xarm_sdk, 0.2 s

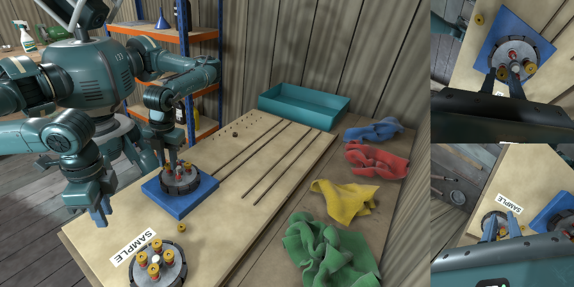R 521 -266 163, 0 -1 -100, -71 71 0, 22. L 449 -35 124, 0 -1 -100, 95 32 -1, 28. Base. Camera 917 -359 567, -54 63 -56, 76 65 -1
right.set_servo_cartesian([520.7, -265.6, 162.7, -180.0, -0.4, -135.2])
right.set_gripper_position(170)
left.set_servo_cartesian([448.5, -34.6, 123.7, -179.7, 0.7, 108.5])
left.set_gripper_position(213)
base.move(0.0, 0.0, 0.0)

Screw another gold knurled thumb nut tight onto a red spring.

left.set_servo_cartesian([448.7, -34.3, 124.5, -179.4, 0.3, 140.0])
base.move(0.1, 0.1, 0.0)
